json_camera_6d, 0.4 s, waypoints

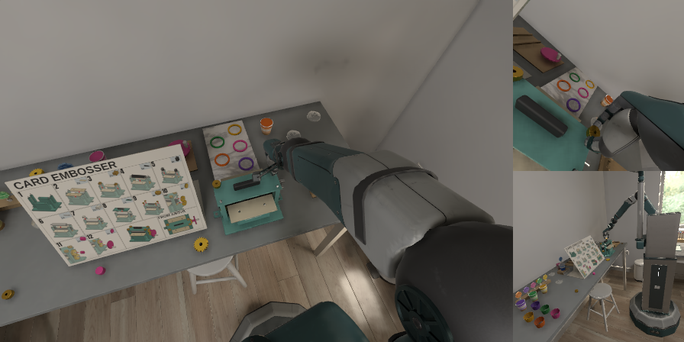R 44 -12 714, 1 53 85, -22 -83 51, 10, tips 16 28 124, 15 62 125, 6 44 63. Base. Head 64 58. Camera 1618, 0 -53 -85
{"arm": {"position": [0.044, -0.012, 0.714], "rotation": [-0.975, 0.193, -0.113, -0.223, -0.829, 0.513], "gripper": 0.010, "thumb": [0.016, 0.028, 0.124], "index": [0.015, 0.062, 0.125], "middle": [0.006, 0.044, 0.063]}, "base": [0.000, 0.000, 0.000], "head": [1.122, 1.013]}

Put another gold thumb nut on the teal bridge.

{"arm": {"position": [0.044, -0.009, 0.718], "rotation": [-0.977, 0.180, -0.117, -0.215, -0.832, 0.512], "gripper": 0.000, "thumb": [0.016, 0.039, 0.121], "index": [0.017, 0.052, 0.122], "middle": [0.006, 0.044, 0.064]}, "base": [0.000, 0.000, 0.000], "head": [1.108, 1.013]}
